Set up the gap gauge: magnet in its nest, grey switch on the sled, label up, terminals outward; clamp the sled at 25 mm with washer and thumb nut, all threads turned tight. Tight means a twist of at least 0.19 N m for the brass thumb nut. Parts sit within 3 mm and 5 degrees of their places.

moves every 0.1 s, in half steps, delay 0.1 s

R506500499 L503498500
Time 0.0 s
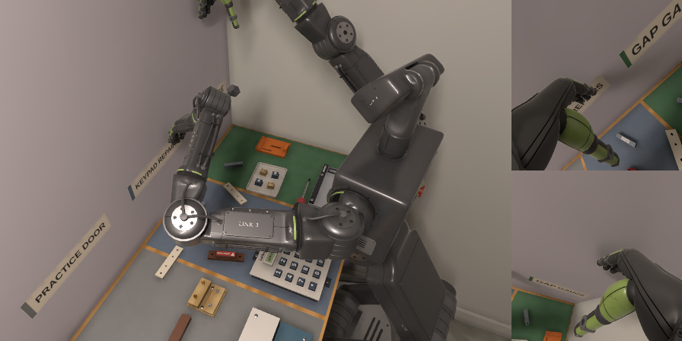C545 R474604501500600500417500556096t515488623i521606624m504606625r487607622l472604602e550605473 L455674449500600500583500444096t515512623i521394624m504394625r487393622l472396602e464654365

E508499
E529495
E560490
E593485
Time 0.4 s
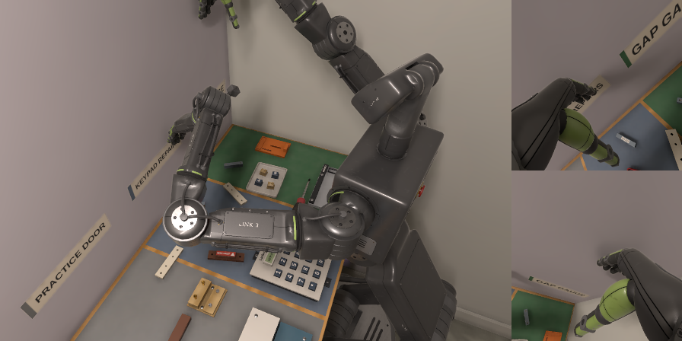C545 R474604501500600500417500557096t515488623i521606624m504606625r487607622l472604602e550605472 L455675449500600500583500444096t515512623i521394624m504394625r487393622l472396602e464654365

E621480
E641477
E650475
E648476
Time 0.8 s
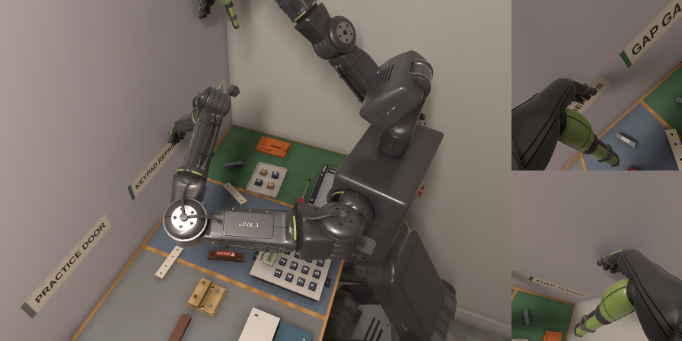C545 R474604501500600500417500556096t515488623i521606624m504606625r487607622l472604602e550605472 L455675449500600500583500444096t515512623i521394624m504394625r487393622l472396602e464654365

E635478
E612482
E581487
hold
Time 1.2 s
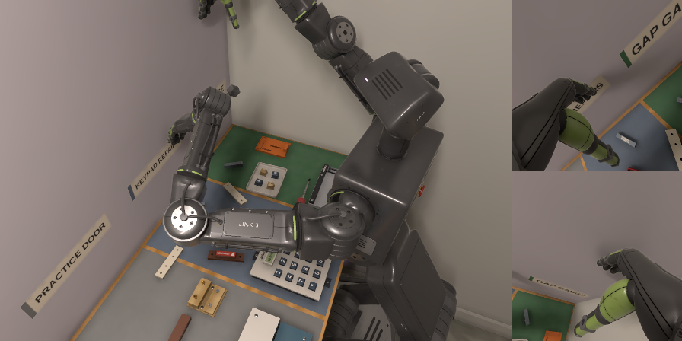C545 R474604501500600500417500556096t515488623i521606624m504606625r487607622l472604602e550605472 L455675449500600500583500444096t515512623i521394624m504394625r487393622l472396602e464654365

hold
hold
hold
hold
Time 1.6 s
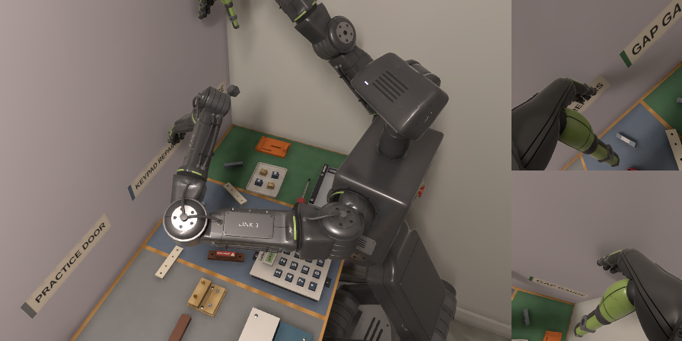C545 R474604501500600500417500556096t515488623i521606624m504606625r487607622l472604602e550605472 L455675449500600500583500444096t515512623i521394624m504394625r487393622l472396602e464654365

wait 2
B500501500
B498505501
B495513503
B491522504
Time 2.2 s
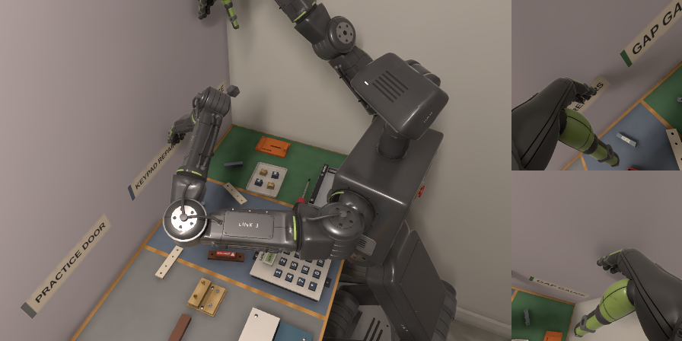C545 R474604501500600500417500556096t515488623i521606624m504606625r487607622l472604602e550605472 L455675448500600500583499444096t515512623i521394624m504394625r487393622l472396602e464654364

B487531505
B484538507
B482544509
B480549510
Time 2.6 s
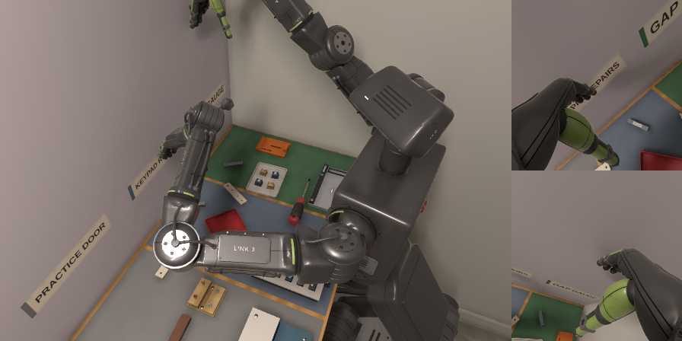C545 R469604483500600500416500555096t515488623i521606624m504606625r487607622l472604602e546605458 L451674430500600500584500446096t515512623i521394624m504394625r487393622l472396602e462654349

B478554510
L502498501 B477558510
B476560511
B475561512
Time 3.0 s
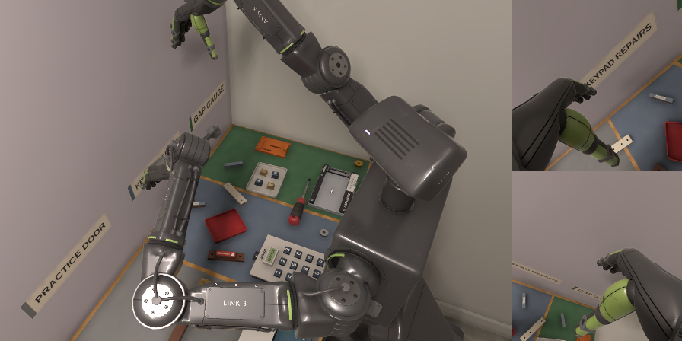C545 R461604455500600500415500552096t515488623i521606624m504606625r487607622l472604602e540605433 L445674402500600500586500448096t515512623i521394624m504394625r487393622l472396602e458654322

B474561512
B475560511
B476558511
B478555510
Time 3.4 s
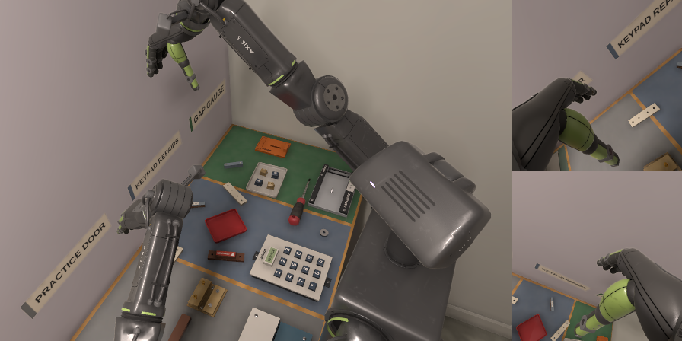C545 R454604422500600500413500549096t515488623i521606624m504606625r487607622l472604602e533605404 L439674368500600500587500452096t515512623i521394624m504394625r487393622l472396602e456654290

B479550509
B482544508
B485538508
B488531506
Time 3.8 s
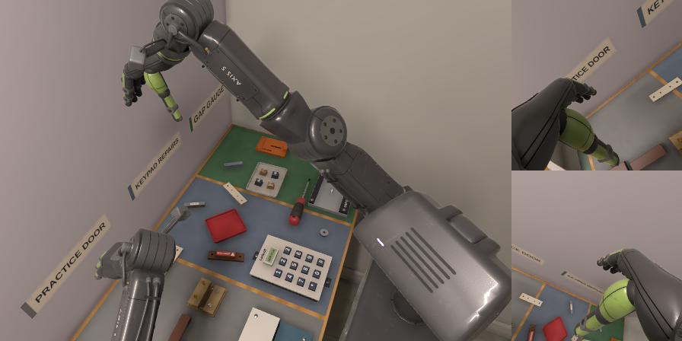C545 R449604396500600500412500547096t515488623i521606624m504606625r487607622l472604602e528605379 L435674342501600500589500454096t515512623i521394624m504394625r487393622l472396602e454654263

B490523504
B494514502
B498506501
hold
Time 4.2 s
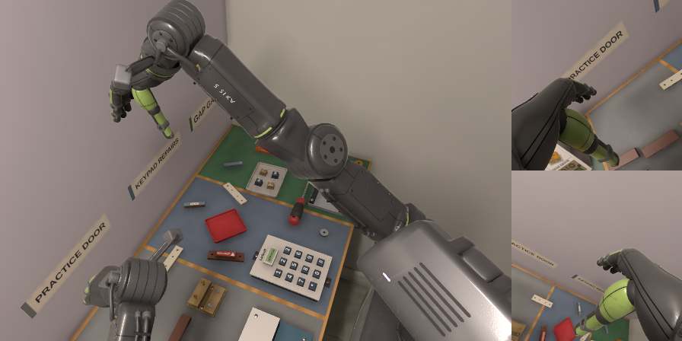C545 R447604385500600500411500546096t515488623i521606624m504606625r487607622l472604602e526605368 L434674331500600500589500455096t515512623i521394624m504394625r487393622l472396602e454654251

hold
hold
hold
hold
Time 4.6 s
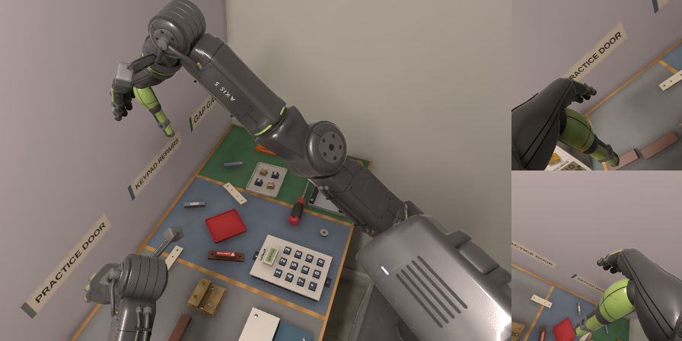C545 R447604387500600500411500546096t515488623i521606624m504606625r487607622l472604602e526605367 L434675333500600500589500455096t515512623i521394624m504394625r487393622l472396602e453654250

hold
hold
hold
R505500503 L504498502
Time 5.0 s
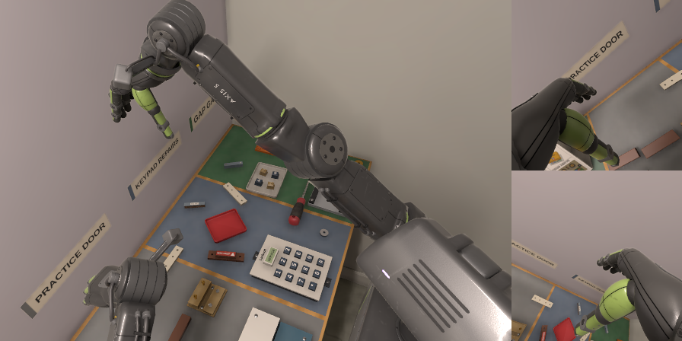C545 R447604386500600500411500546096t515488623i521606624m504606625r487607622l472604602e526605367 L434674332500600500589500455096t515512623i521394624m504394625r487393622l472396602e454654250

E488499
E466496
E435493
E404489
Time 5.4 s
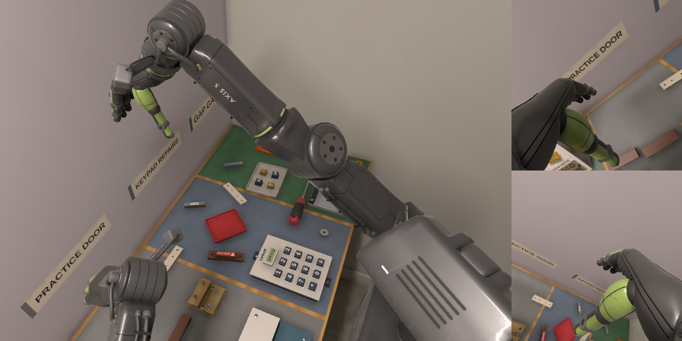C545 R447604386500600500411500546096t515488623i521606624m504606625r487607622l472604602e526605367 L434674332500600500589500455096t515512623i521394624m504394625r487393622l472396602e454654250

E376486
E355484
E342483
E338483
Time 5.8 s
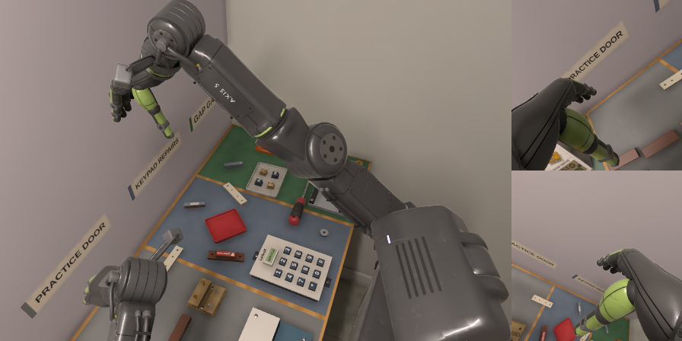C545 R447604386500600500411500546096t515488623i521606624m504606625r487607622l472604602e526605367 L434674332500600500589500455096t515512623i521394624m504394625r487393622l472396602e454654250

E342483
E356484
E377486
E405490
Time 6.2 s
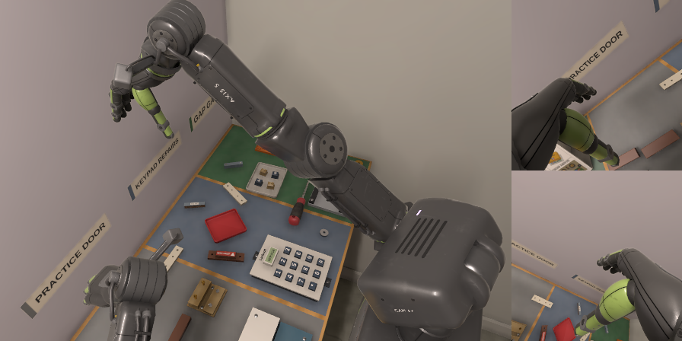C545 R447604386500600500411500546096t515488623i521606624m504606625r487607622l472604602e526605367 L434674332500600500589500455096t515512623i521394624m504394625r487393622l472396602e454654250

E438493
hold
hold
hold
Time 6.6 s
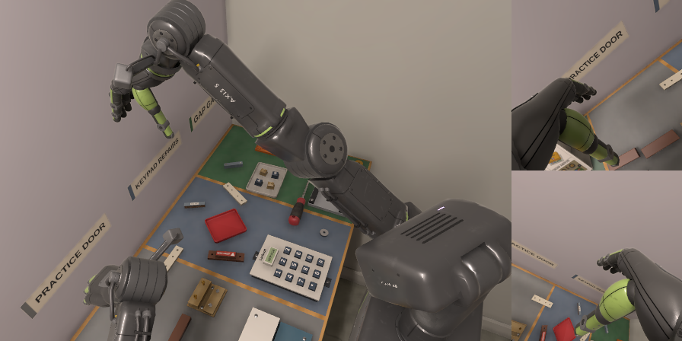C545 R447604386500600500411500546096t515488623i521606624m504606625r487607622l472604602e526605367 L434674332500600500589500455096t515512623i521394624m504394625r487393622l472396602e454654250

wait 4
Rm500498500
Ri498500500m500481499r500489501l500498501
Ri496500500m500456485r500458494l502476507
Ri495500500m502445462r502437467l506446496
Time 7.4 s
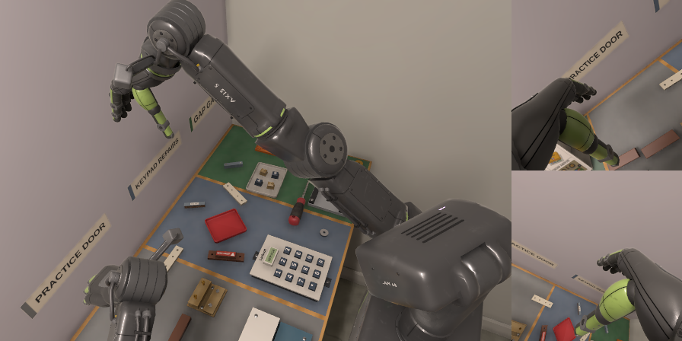C545 R447604386500600500411500546096t515488623i521606624m504601625r487604622l472604603e526605367 L434674332500600500589500455096t515512623i521394624m504394625r487393622l472396602e454654250

Rm502459456r503449447l507439468
Ri498500500m502482469r502476456l505461455
Rr501496479l501489465
Rm500499493l500501483
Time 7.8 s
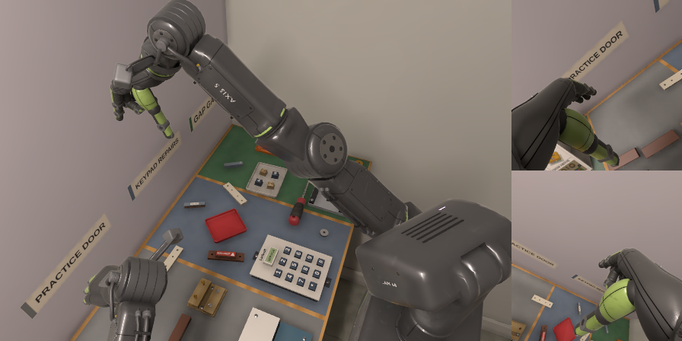C545 R447604386500600500411500546071t515488623i516604624m506544582r490540574l479538577e526605367 L434674332500600500589500455096t515512623i521394624m504394625r487393622l472396602e454654250

Rr500500498
Rr500501496l501500497
R504500502499502502500
R502500505498506504500r500500498
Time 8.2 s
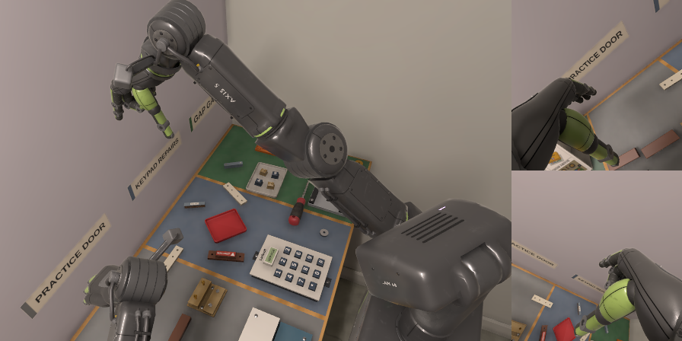C545 R447604386500600500411500546072t515488623i516605624m506543575r490539568l479539560e526605367 L434674332500600500589500455096t515512623i521394624m504394625r487393622l472396602e454654250

R501502512496508503500r500500499
R499504515495512504500
R495504518494516508500
R493502521493520510500
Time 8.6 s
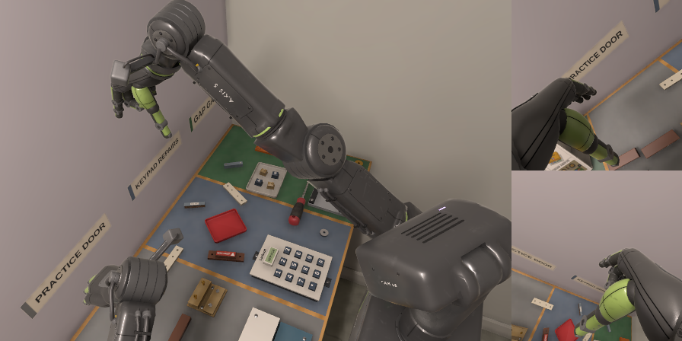C545 R446605388497600498414499551072t515488623i516605624m506543575r490540566l479539560e525606367 L434674332500600500589500455096t515512623i521394624m504394625r487393622l472396602e454654250

R491502525492522511500
R489504528491526513500
R487504532490528515500
R486502534489532517500
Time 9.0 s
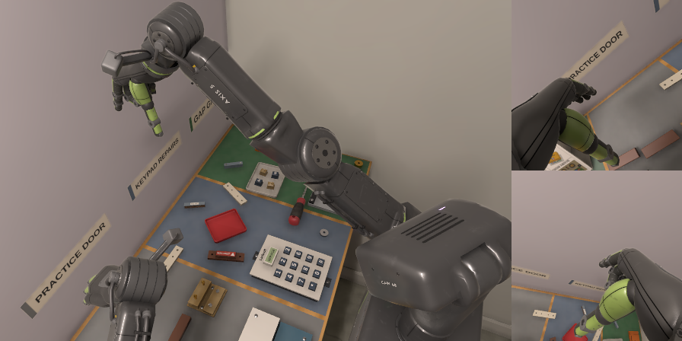C545 R442605393488599492424496565072t515488623i516605624m506543575r490540566l479539560e523608367 L434674332500600500589500455096t515512623i521394624m504394625r487393622l472396602e454654250

R486500538490534519500
R486498543489536521500
R484496542487538525500e485522510
R485494544487540529500e479528505
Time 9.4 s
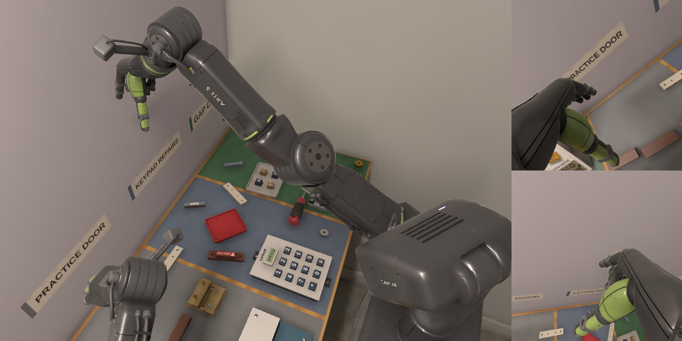C545 R437605400472595489443493582072t515488623i516605624m506543575r490540566l479539560e522610368 L434674332500600500589500455096t515512623i521394624m504394625r487393622l472396602e454654250

R483488545488542535500e478530499
R483486545488540535500e484526505
R485480544489540537500e486524506
R488478543487540541500e484526505
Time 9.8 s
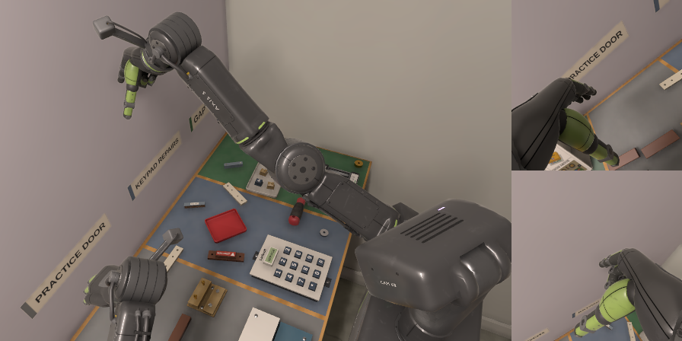C545 R432603410449585492471492595072t515488623i516605624m506543575r490540566l479539560e518615369 L434674332500600500589500455096t515512623i521394624m504394625r487393622l472396602e454654250

R488474539487538545500e484530505
R486466534490536549500e484530505
R487464525490534552500e482532504
R489458517489530553500e486534501
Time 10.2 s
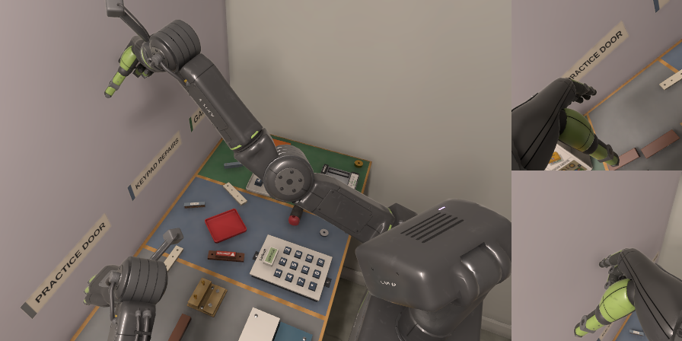C545 R427597419423564503502497600071t515488623i514604624m506543575r490540566l479539560e514621369 L434674332500600500589500455096t515512623i521394624m504394625r487393622l472396602e454654250

R485458510492524557500i503503499e481536501
R487454507497522560500e480544503
R494454503508526561500i506502500e478556502
R512450502527532560500i507500501e476572498
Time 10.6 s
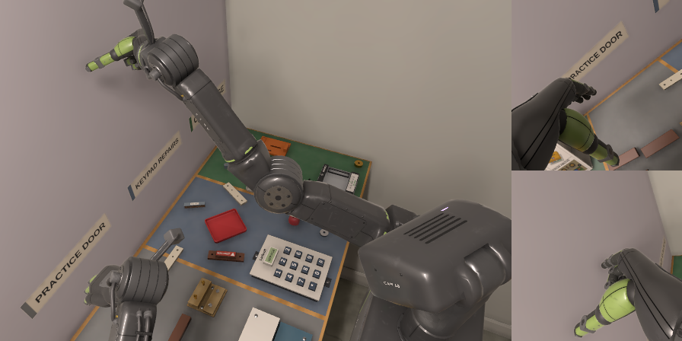C545 R425586422406529519522508597072t515488623i511607622m506543575r490540566l479539560e510630369 L435674332500600500589500455096t515512623i521394624m504394625r487393622l472396602e454654250

R539450496542536552500i506499501
R562450481551538541500i501499501
R578450465553538533500i498499500e485574494
R584454450552536530500i497499500e491572491
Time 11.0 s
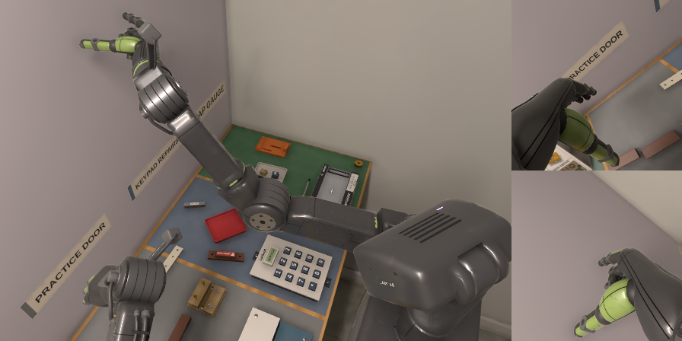C545 R431575421412485544545495589072t515488623i518607623m506543575r490540566l479539560e506646368 L434675332501600500589499455096t515512623i521394624m504394625r487393622l472396602e453654250

R583458434555532529500e493568492
R583462417559528529500e499570497 Le500502500
R578460410571522529500e505568516
R554456425582512517500e515554553
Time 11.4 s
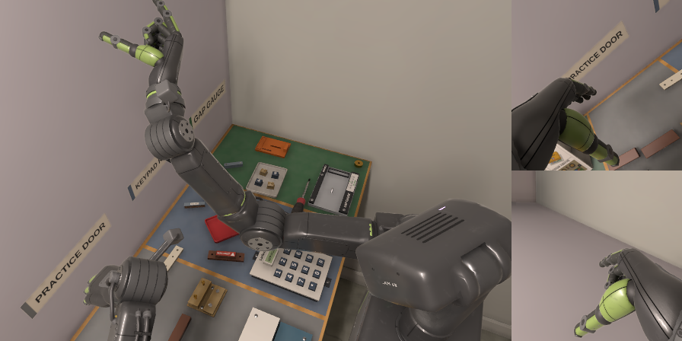C545 R448564407430448549567475570072t515488623i515606623m506543575r490540566l479539560e504661366 L434674332500600500589500455096t515512623i521394624m504394625r487393622l472396602e454654250

R513466464582500496500e523532585
R480482503572492480500e534512607
R463504528562490465500e541500613
R455524542552490453500e551498609
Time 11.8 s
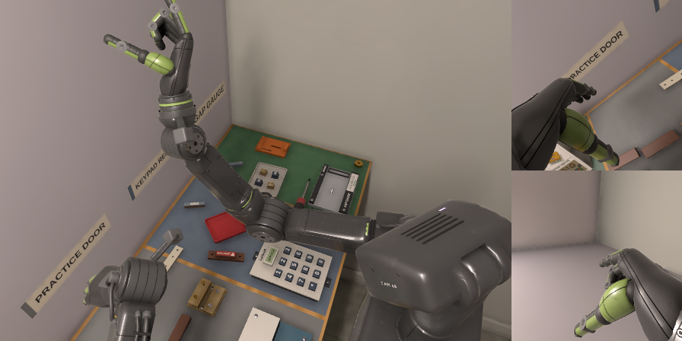C545 R452557395431429513568442546072t515488623i515606623m506543575r490540566l479539560e508669381 L434674332500600500589500455096t515512623i521394624m504394625r487393622l472396602e454654250

R455544555543492446500e556494603
R459564573533496438500e564492600
R468580594523498433500e574494594
R482596610513502430500e578492587
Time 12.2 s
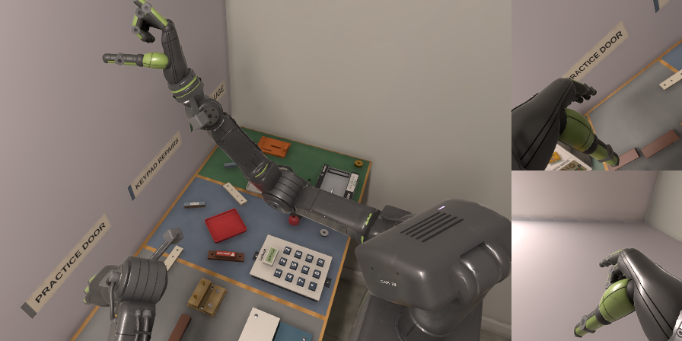C545 R440568405409461489536410525072t515488623i515606623m506543575r490540566l479539560e520669402 L434674332500600500589500455096t515512623i521394624m504394625r487393622l472396602e454654250

R495608627503510427500e584488581
R512614622497512426500e584482572
R520616597491512425500e581472561
R514610551489510428500e567464545
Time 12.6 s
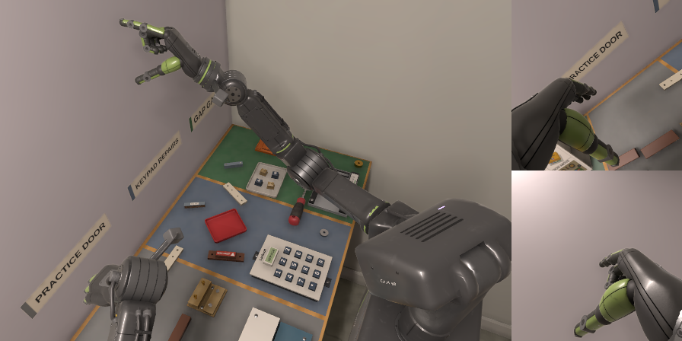C545 R437593429401513491486403521072t515488623i515606623m506543575r490540566l479539560e537667419 L434674332500600500589500455096t515512623i521394624m504394625r487393622l472396602e454654250

R502596508490508438500e550460529
R497586489492508448500e536462522
R502586492491510454500e531464514 Le500502500
R512590504490514456500e534466514
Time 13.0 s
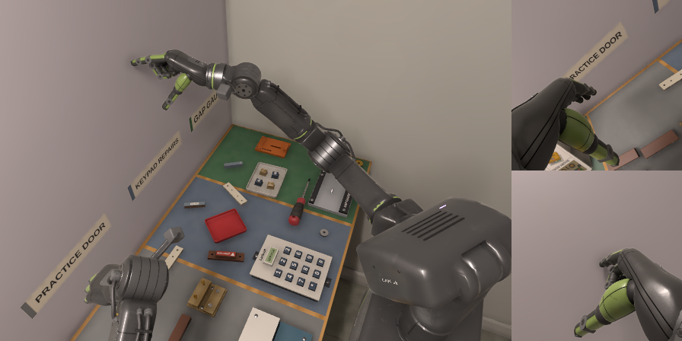C545 R439617436417555495446422531072t515488623i515606623m506543575r490540566l479539560e549660427 L434674332500600500589500455096t515512623i521394624m504394625r487393622l472396602e454654250

R520594518489518458500e530468512
R528590529488522459500e525472509
R536592535489524462500e528480508
R544588540489528465500e532478508
